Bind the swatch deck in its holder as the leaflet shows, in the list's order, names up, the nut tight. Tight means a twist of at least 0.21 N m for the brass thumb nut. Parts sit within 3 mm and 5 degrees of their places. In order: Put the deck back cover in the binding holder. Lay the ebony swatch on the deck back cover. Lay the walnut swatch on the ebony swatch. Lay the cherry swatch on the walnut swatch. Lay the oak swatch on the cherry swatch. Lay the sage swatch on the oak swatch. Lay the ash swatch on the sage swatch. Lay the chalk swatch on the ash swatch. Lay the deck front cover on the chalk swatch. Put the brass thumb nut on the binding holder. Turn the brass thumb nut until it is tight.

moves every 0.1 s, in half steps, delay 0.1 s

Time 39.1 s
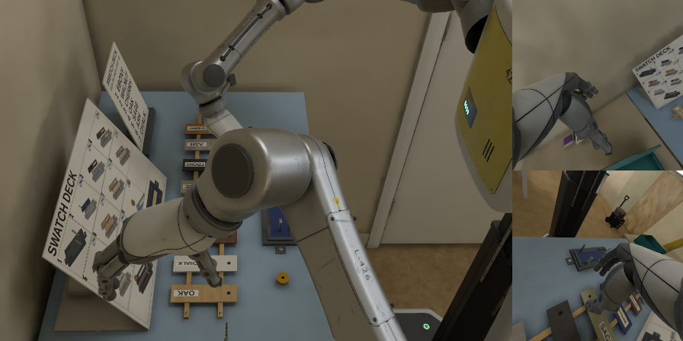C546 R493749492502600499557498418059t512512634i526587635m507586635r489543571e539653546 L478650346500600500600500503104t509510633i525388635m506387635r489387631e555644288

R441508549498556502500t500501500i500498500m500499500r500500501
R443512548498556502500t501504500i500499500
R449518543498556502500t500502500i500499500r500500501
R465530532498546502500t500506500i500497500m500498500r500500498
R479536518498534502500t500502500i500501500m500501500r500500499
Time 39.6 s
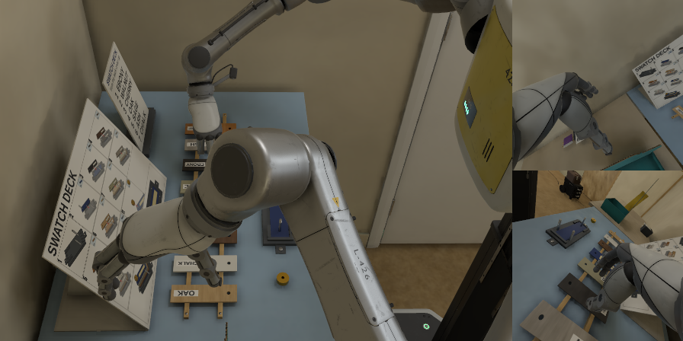C546 R479754504501600497510497401053t513515634i526584635m507585635r489543571e543656549 L478650346500600500600500503104t509510633i525388635m506387635r489387631e555644288

R493526505500518502500
R500510500i500502500r500500501
hold
hold
hold
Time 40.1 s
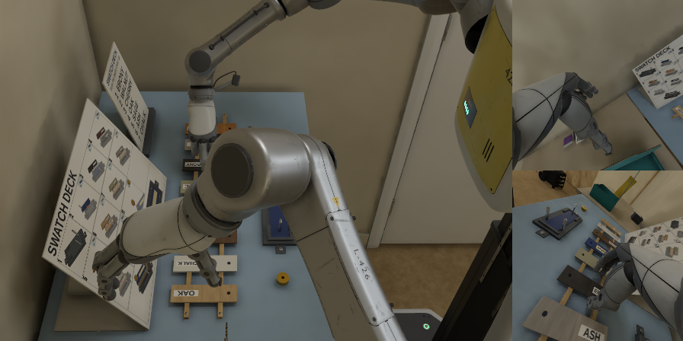C546 R478758505500600497502497400053t513516634i526585635m507586635r489543571e544658548 L478650346500600500600500503104t509510633i525388635m506387635r489387631e555644288

hold
R502514500
R502528500t500502500i500498500m500498500e490520477
R504532497t501506500i500495500m500495500
R502524500t501509500i500492500m500491500
R504514499t501505500i500495500m500495500
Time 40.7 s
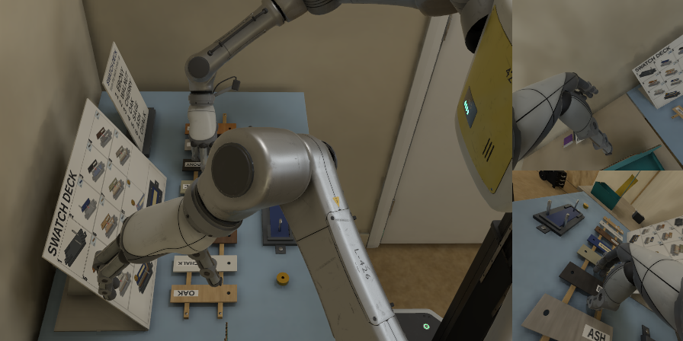C546 R478763505500600497503497400047t513519634i526582635m507582635r489543571e542662545 L478650346500600500600500503104t509510633i525388635m506387635r489387631e555644288

Rt501504500i500495500m500495500
Rt500501500i500499500m500499500
Rt500506499i500498500m500497499r500500499
R502496500t501511498i499497499m500496498r500500497
R502476500t501512497i499496499m500495498
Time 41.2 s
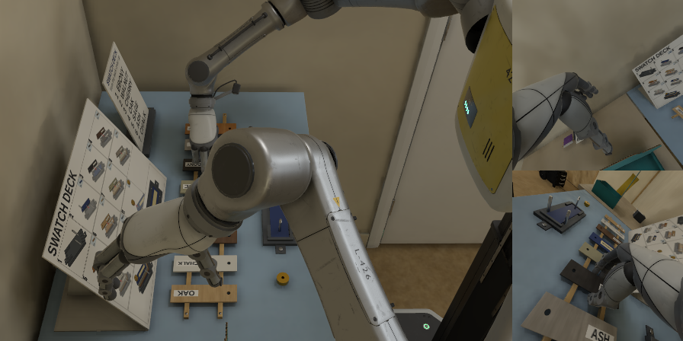C546 R478764505500600497503497400039t514523634i526578635m507578635r489543570e542663545 L478650346500600500600500503104t509510633i525388635m506387635r489387631e555644288

R504454497500504502500t501512498i499494499m500494499r500500497
R514440489500524502500t501511498r500500497
R531438478500544500500t500510498r500500497e528428556
R547452466500552500500t500511498m499493498r500500497e520420547
R552470459500552500500t500511498r500501497e504418526
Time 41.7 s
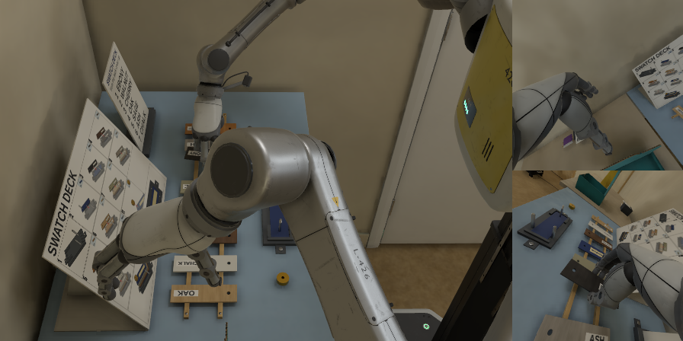C546 R483752500499600499476499403038t514524634i525578635m507578635r489544565e548647557 L479650346500600500600500503104t509510633i525388635m506387635r489387631e555643288

R544486462498542500500t500511498r500501497e484430501
R531492470496526501500t500511498m500494498r500501497e483456493
R525498478498516500500t500511498r500501498e517510513
R525498481498514500500t500511498r500501498e550554532
R526496485498518500500t500511498r500501499e560568532
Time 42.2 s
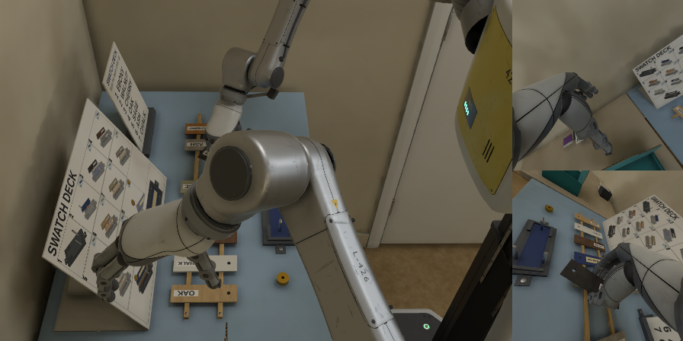C546 R491750493499600498453498412037t514524634i525578635m507577635r489545561e551642560 L478650346500600500600500503104t509510633i525388635m506387635r489387631e555644288

R522496488498518502500t500511498r500501499e550560522
R524498484498520502500t500511498e547558516
R535498468500530500500t500511498e569588514
R549496455500544500500t500511498e587612507
R557496454500554502500t500511498
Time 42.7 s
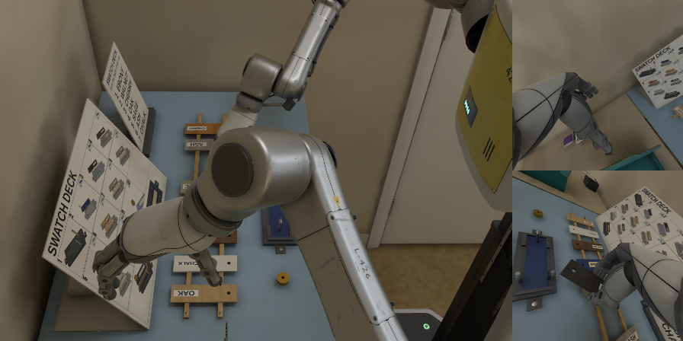C546 R499749486500600498432499427037t514524634i525577635m507577635r489546560e569662565 L478650346500600500600500503104t509510633i525388635m506387635r489387631e555644288

R561494451501556504500t500511498
R564494450500558502500t500511498
R564496446500558502500t500511498
R562498447500558502500t500511498
R560500447500556500500t500511498
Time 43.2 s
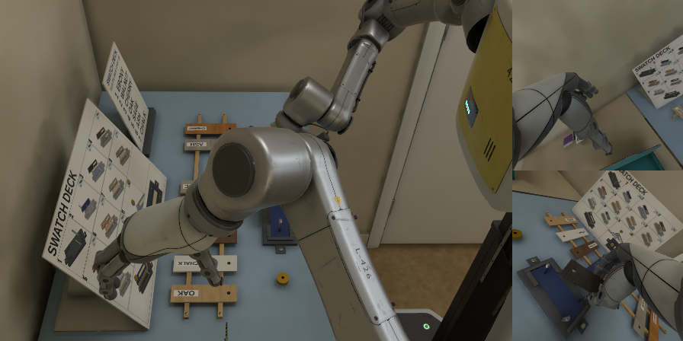C546 R514748472497600498404497471037t514524634i525577635m507577635r489546560e589691554 L478650346500600500600500503104t509510633i525388635m506387635r489387631e555644288

R551508457502546500500t499511498
R539518467502534500500t499511498e528562436
R523518482502520500500t499511498i500495499e513534459
Rt499511498e501514482
R504502499t499511498
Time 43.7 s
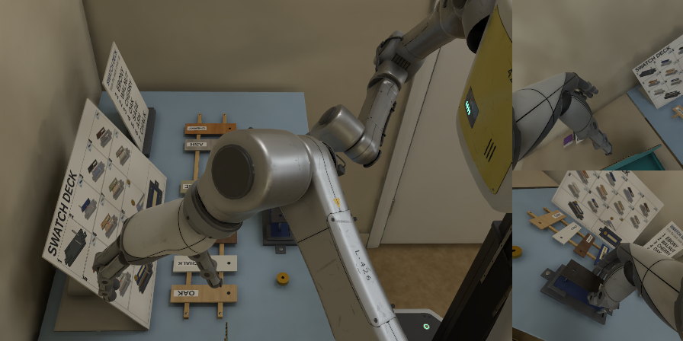C546 R522750465497600499400497498038t514524634i526577635m507577635r489546560e596705541 L478650346500600500600500503104t509510633i525388635m506387635r489387631e555644289

Rt499512498
Rt499512498
Rt499512498
Rt499512498
Rt499512498
Rt499512498
Rt499512498
Rt499512498
R502500502t499512498
Rt499512497
Rt499512497
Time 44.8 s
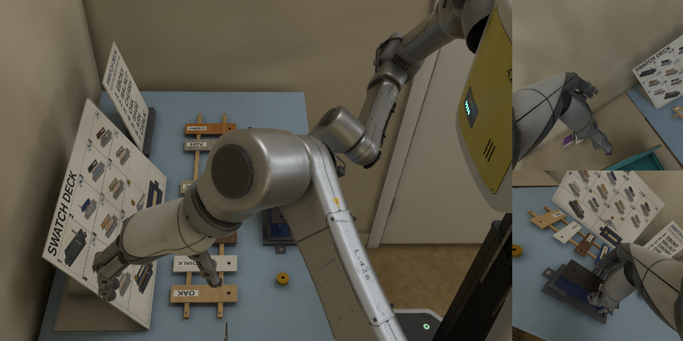C546 R522751465497600500400497497038t514523634i526577635m507577635r489546560e596705541 L478650346500600500600500503104t509510633i525388635m506387635r489387631e555644288

Rt499512497
Rt499511498
R502502502t499511498
R503506504t499511498
R503510504498498502500t499512498m500495499
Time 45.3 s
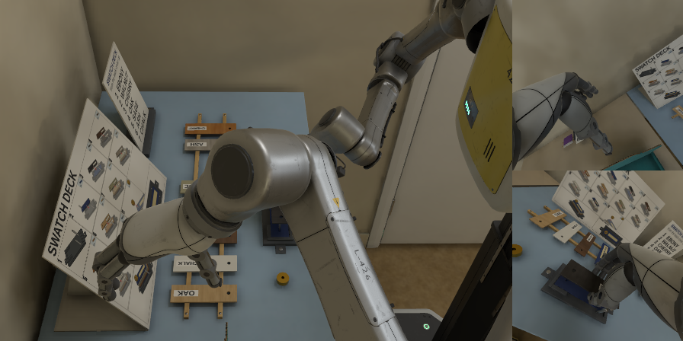C546 R522751465497600500400497497038t514523634i526577635m507577635r489546560e596705541 L478650346500600500600500503104t509510633i525388635m506387635r489387631e555644288

R503508504t499512498
R502506502t499512498
R502504502500502500500t499511498
R502504502t499511498
R500502500500504500500t499511498
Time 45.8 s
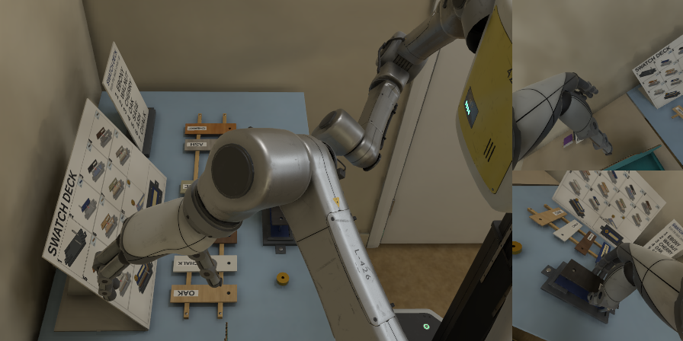C546 R522753465496600499400496497038t514524634i526577635m507578635r489546560e597706541 L478650346500600500600500503104t509510633i525388635m506387635r489387631e555644288

R500502500t499511498
R502502500500500500500t499511498
R504504499t499511498
R504504501500498500500t499511498
R502506502t498511498
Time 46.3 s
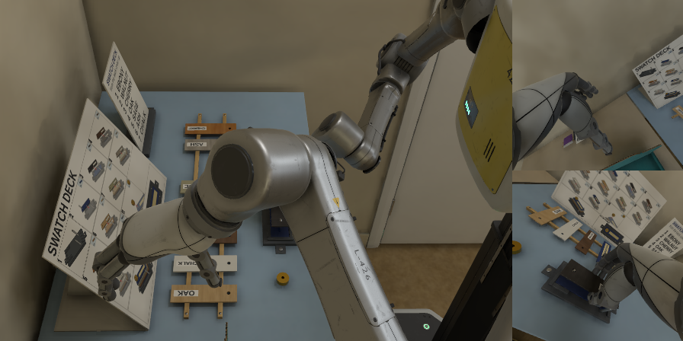C546 R522754465497600499400497498038t514524634i526577635m507578635r489546560e598706540 L478650346500600500600500503104t509510633i525388635m506387635r489387631e555644288

R500506502t498511498
R500510500t498511498
R502516500502500502500t498511498
R502522500506500501500t498511498
R502526502508500501500t498511497e492504489
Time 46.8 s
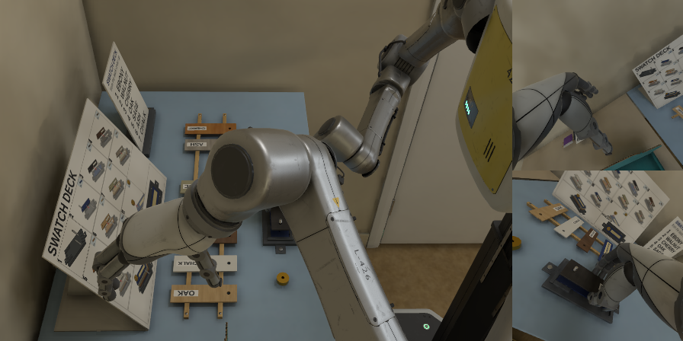C546 R522758465496600502400496498038t514524634i526577635m507578635r489546560e598707539 L478650346500600500600500503104t509510633i525388635m506387635r489387631e555644288

R502522500506500501500t498511497
R500516502504502501500t498511498
R502510502t498511498
R502504502t498511498
R504500499500496500500t498511498
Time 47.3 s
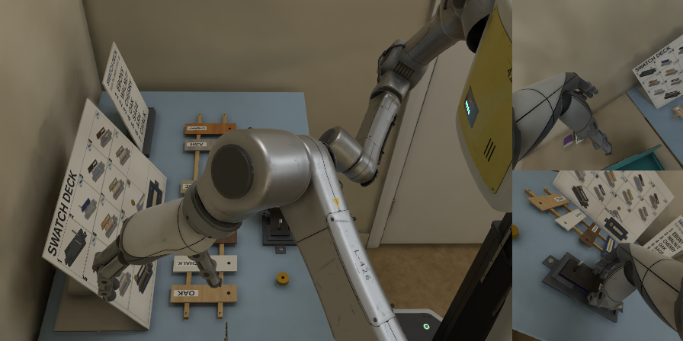C546 R522763465496600505400496498038t514524634i526577635m507578635r489546560e598708537 L478650346500600500600500503104t509510633i525388635m506387635r489387631e555644288

R504500501500494500500t498511498
Rt498511498
R502500500t498511498
R502500498498502500500t498511498
Rt498511498
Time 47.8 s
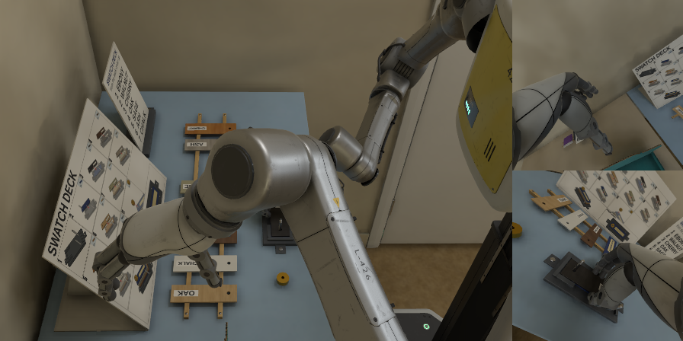C546 R522763465496600505400496496038t514524634i526577635m507578635r489546560e598708538 L478650346500600500600500503104t509510633i525388635m506387635r489387631e555644288

Rt498511498
Rt498511498m500494498
Rt498511498
Rt499507499i500497499m500496499
R502498502t500501500i500499500m500499500
Rt500499500i500501500m500501500
hold
R500498500t500499500i500501500m500501500
Ri500501500m500501500
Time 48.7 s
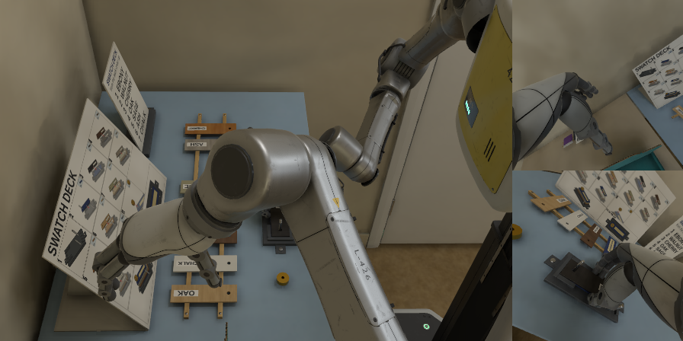C546 R522763465496600504400496497041t514522634i526579635m507579635r489546560e598708538 L478650346500600500600500503104t509510633i525388635m506387635r489387631e555644288

Rt499496500i500504500m500504500
R502498502t499494500i500506500m500507500r500498504
Rt499495500r500499506
Rm499503500r500499507
R502492502r500499506
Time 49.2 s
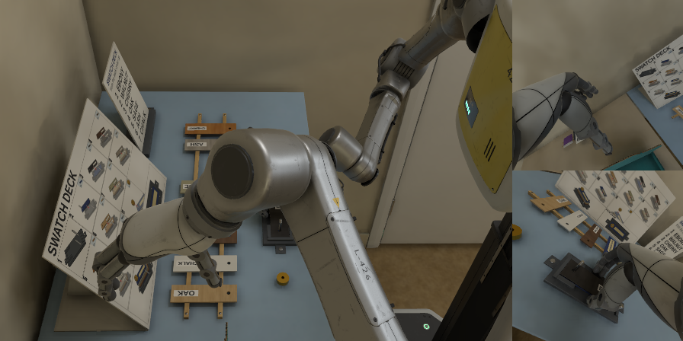C546 R522762465496600504400496497053t513516634i526585635m507586636r489545565e598708538 L478650346500600500600500503104t509510633i525388635m506387635r489387631e555644288

R502466500r500499505
R498440498500496500500
R485432493500480500500e452470527
R469440487500462498500e430452539
R455460483500448498500e419444538
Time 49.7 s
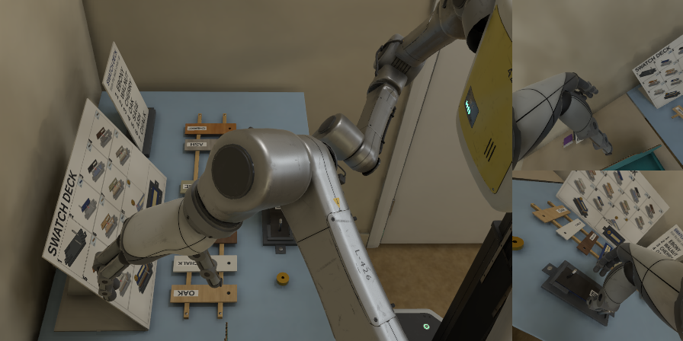C546 R520751464495600504401496487053t513516634i526585635m506586636r489544571e590702543 L479650346500600500600500503104t509510633i525388635m506387635r489387631e555643288

R448480479500444498500e417440535
R445496477498442498500r500500501
R443502477497442496500
R445506477497442496500
R445504475496442499500
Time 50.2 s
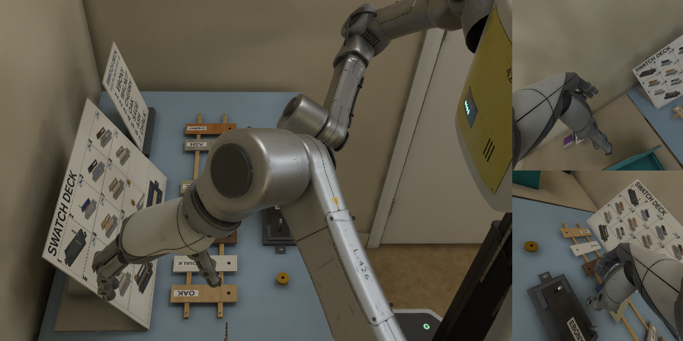C546 R505748458496600502420499440053t513516634i526585635m506586636r489544572e568686549 L478650346500600500600500503104t509510633i525388635m506387635r489387631e555644288

R443506475496442499500
R443506477498442498500
R443506477497442496500
R445506477497442496500
R446508481498448498500e387396424
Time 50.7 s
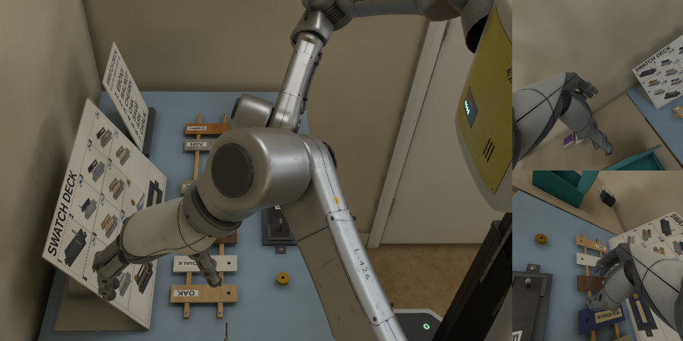C546 R491751452498600499463499407053t513516634i526585635m506586636r489544572e540663542 L478650346500600500600500503104t509510633i525388635m506387635r489387631e555644288

R449510485500454500500e419440421
R461518484500460498500
R477528486498464498500
R491526493498474498500
R500512500
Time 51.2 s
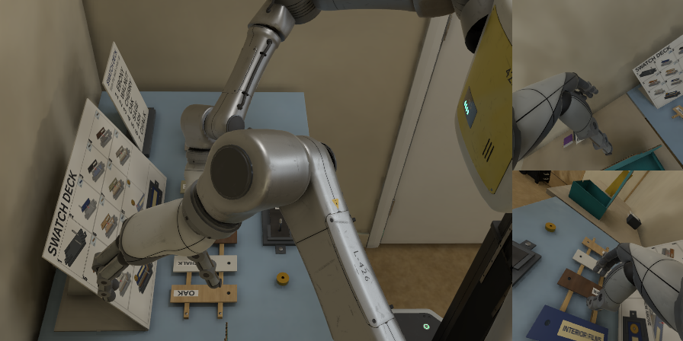C546 R480757448500600497500497400053t513516634i526585635m506586636r489544572e528660527 L478650346500600500600500503104t509510633i525388635m506387635r489387631e555643288

hold
R502498502
hold
R500508500
R500524502m500499500
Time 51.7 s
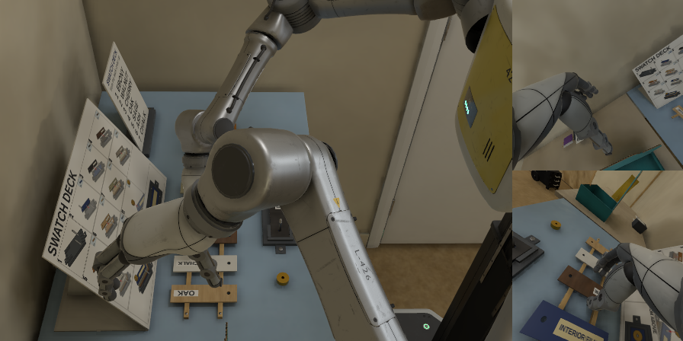C546 R480758448500600497503497400053t513516634i526585635m506586636r489544572e528661526 L478650346500600500600500503104t509510633i525388635m506387635r489387631e555643288

R503532504500498502500t501504500i500496500m500496500
R505530503t501507500i500495500m500492500
R504520501t502510500i500495500m500495500
Rt501504500i500495500m500495500
Rt501503500i500495500m500496500
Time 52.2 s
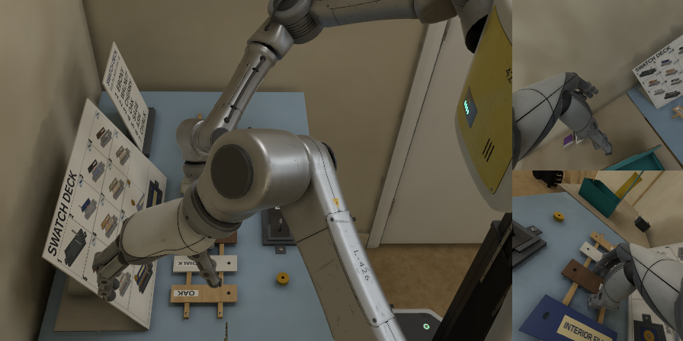C546 R480765448500600497504497400040t514523634i526580635m506579636r489544572e529666524 L478650346500600500600500503104t509510633i525388635m506387635r489387631e555643288

Rt500501500i499500500m500499500
Rt500506499i499499500m500498499r500500498
Rt501511498i499498499m500497498r500500497
R502494502t501512498i500495499m500495498r500500497
R502474502t501512498i500494499m500494498r500500497e492482503
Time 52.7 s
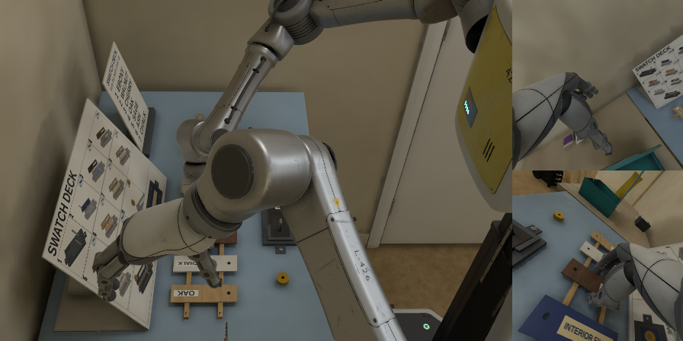C546 R480765448500600497504498400038t514524634i525579635m506578635r489544569e529666524 L478650346500600500600500503104t509510633i525388635m506387635r489387631e555643288

R504454501500506500500t501511498r500500497e488462514
R509444507502524500500t500511498r500500497
R520448513502540500500t500511498r500500497
R533458515498544500500t500511498r500501497e522470555
R545470513496542499500t500511498r500501497e557534569
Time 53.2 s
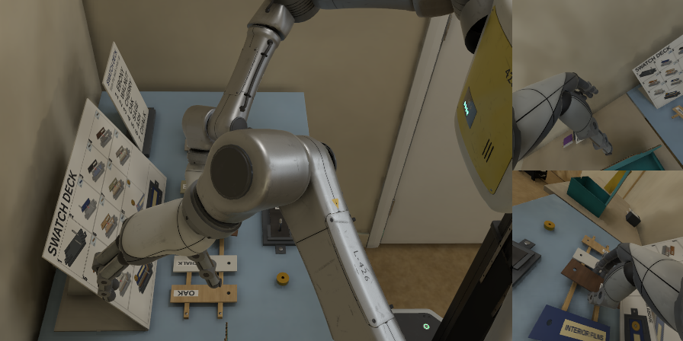C546 R482754449499600499484499401038t514524634i526578635m507578635r489544565e530653534 L478650346500600500600500503104t509510633i525388635m506387635r489387631e555643288

R550482518498544498500t500511498m500494499r500501497e581574571
R553488523498550500500t500511498
R555492525498556502500t500511498r500501498
R557496527500558502500t500511498
R558498529500558502500t500511498r500501499
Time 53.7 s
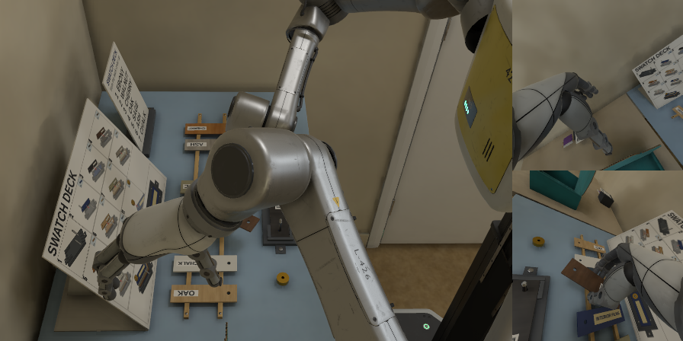C546 R495749454499600498443498418038t514524634i526578635m507578635r489546561e555675549 L478650346500600500600500503104t509510633i525388635m506387635r489387631e555644288

R558498529500558502500t500511498
R557498527500558500500t500511498
R557498527502558500500t500511498
R560500528502558500500t500511498
R560502528502558500500t500511498e577558479
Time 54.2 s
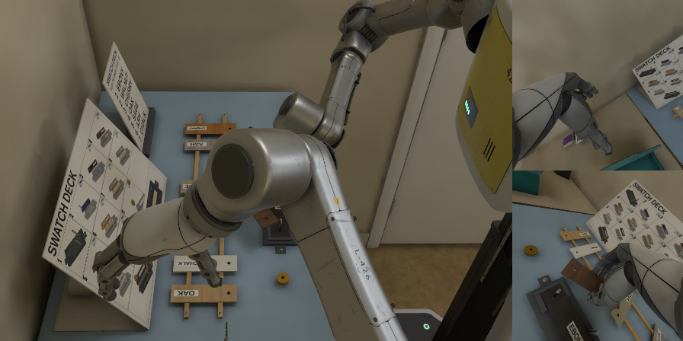C546 R510748460498600498410497457038t514524634i526578635m507578635r489546560e580694549 L478650346500600500600500503104t509510633i525388635m506387635r489387631e555644288

R555506527502556500500t500511498e569552474
R545516523502546500500t500511498
R533522517504534499500t500511498
R518516511504520499500t500511498
R507508505t500511498
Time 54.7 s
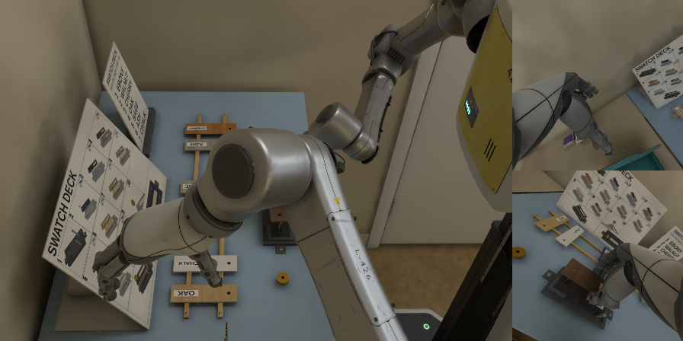C546 R522750464497600499400497496038t514524634i526578635m507578635r489546560e594704542 L478650346500600500600500503104t509510633i525388635m506387635r489387631e555644288

Rt500511498
Rt500511498
Rt500511498
Rt500511497
Rt500511497
Rt500511498
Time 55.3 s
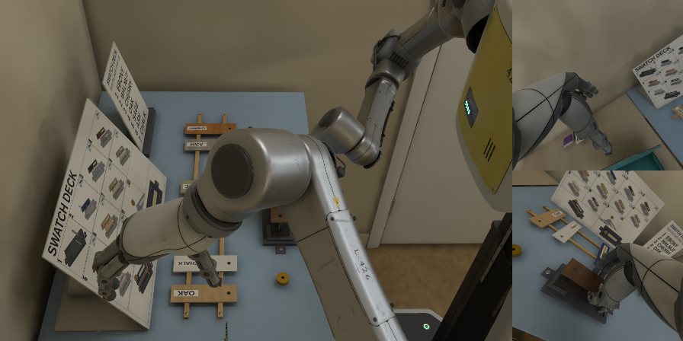C546 R522751465497600500400497498038t514524634i526578635m507578635r489546560e594704542 L478650346500600500600500503104t509510633i525388635m506387635r489387631e555644288

R502500502t500511498
R504506501502496500500t500511498
R506512501t500511498
R504510501502496500500t500511498
R502506502t500511498
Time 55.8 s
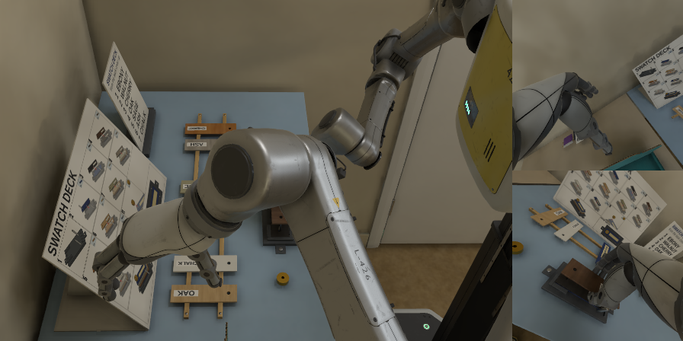C546 R522753465497600501400497496038t514524634i526578635m507578635r489546560e594704542 L478650346500600500600500503104t509510633i525388635m506387635r489387631e555644288

R500504502500500500500t500511498
R500504502500502500500t500511498
R502502500500504500500t500511498
R502502498t500511498
R502502498t500511498
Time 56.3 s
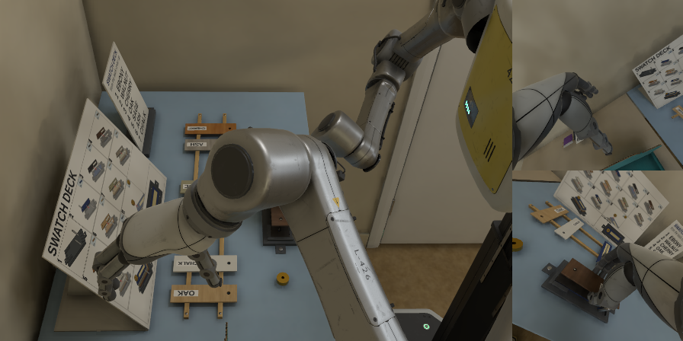C546 R522754465498600501400498497038t514524634i526578635m507578635r489546560e595705541 L478650346500600500600500503104t509510633i525388635m506387635r489387631e555644288

R502502500500498500500t500511498
R504504501t500511498
R505506503t500511498
R502508502t500511498
R498510502t500511498
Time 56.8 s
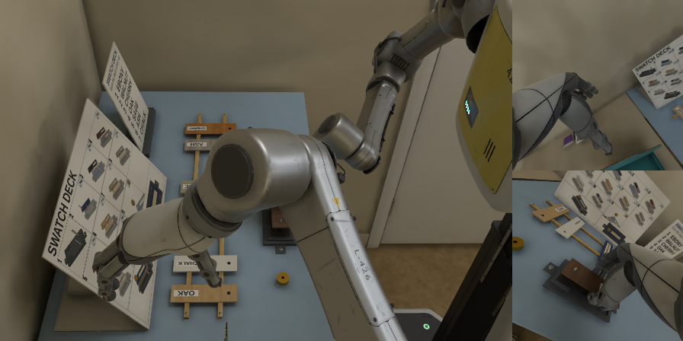C546 R522755465498600502400498496038t514524634i526578635m507578635r489546560e595705541 L478650346500600500600500503104t509510633i525388635m506387635r489387631e555644288

R500516502t500511498
R502522502t500511498
R504526501t500511498e502502498
R502524500t500511498e500502498
R500516502t500511498e500502498
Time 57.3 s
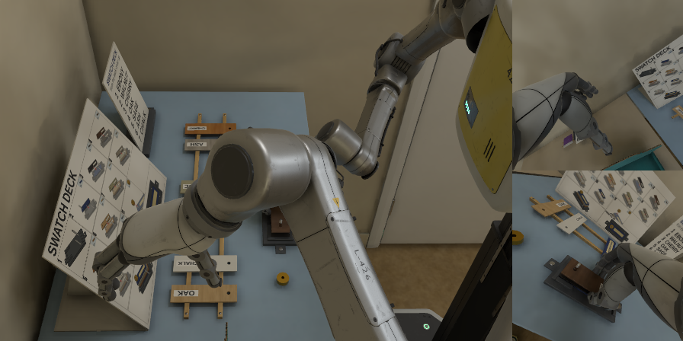C546 R522761465498600502400498496038t514524634i526578635m507578635r489546560e596706540 L478650346500600500600500503104t509510633i525388635m506387635r489387631e555644288

R502508500t500511498e500502498
Rt500511498
R502500502t500511498
Rt500511498
Rt500511498
Rt500507499i500497500m500496499
Rt500502500i500499500m500499500
R502498502t500499500i500501500m500501500
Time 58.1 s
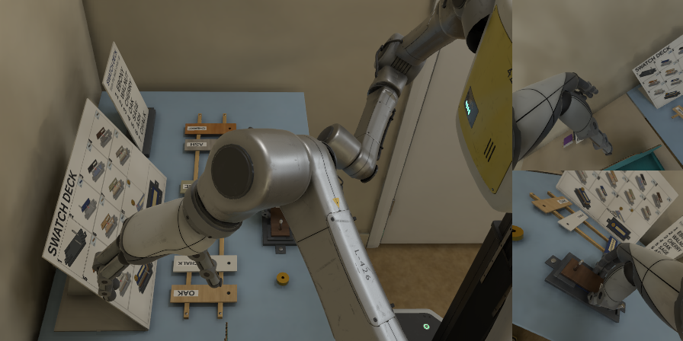C546 R522763465498600501400498496039t514523634i526579636m507578636r489546560e596706540 L478650346500600500600500503104t509510633i525388635m506387635r489387631e555644288

hold
Rt500499500i500501500m500501500
Rt500499500i500501500m500501500
Rt499496500i500504500m500504500
Rt499494500i500506500m500506500r500498504
Rr500497507
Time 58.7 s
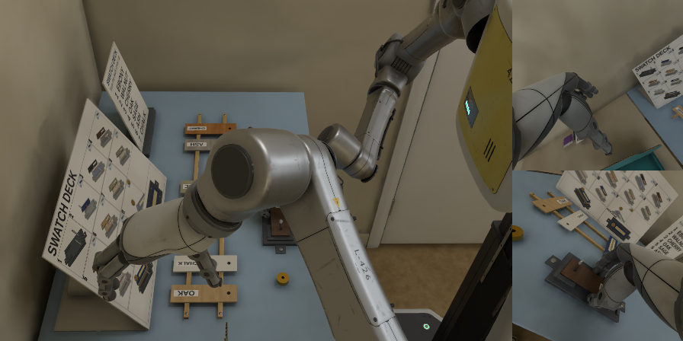C546 R522763465498600501400498496048t513519634i526583636m507583636r489546561e596706540 L478650346500600500600500503104t509510633i525388635m506387635r489387631e555644288

Rr500498508
R502496500r500499506
R500470502r500500504
R499438504500498500500
R487412517498486500500e464458541
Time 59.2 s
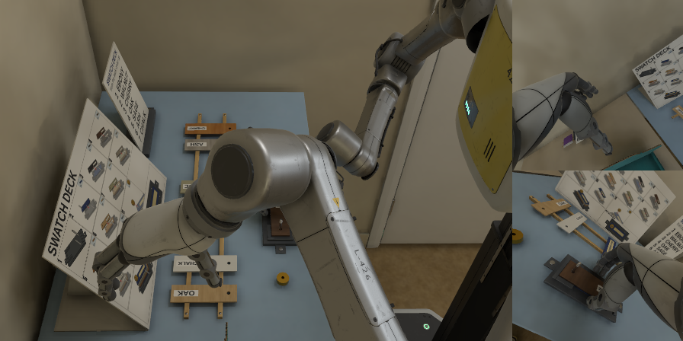C546 R522756465498600501400498496053t513516634i526586635m507586636r489543570e595705542 L478650346500600500600500503104t509510633i525388635m506387635r489387631e555644288

R471402533498472500500r500500501e447426568
R454406553500460500500e440394587
R444416562500454500500e443372591
R437424570500454498500
R434430574498454498500
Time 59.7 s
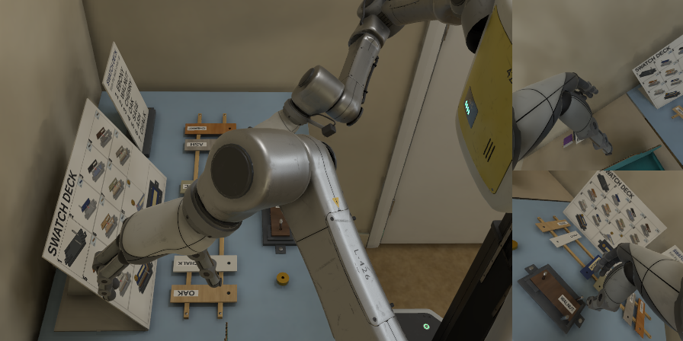C546 R510734479497600501408498462053t513516634i526586635m507586636r489543571e582677563 L478650346500600500600500503104t509510633i525388635m506387635r489387631e555644288

R432432577498452500500
R432432577498452500500
R434446578498456498500
R435464582498460498500
R440490585498460500500
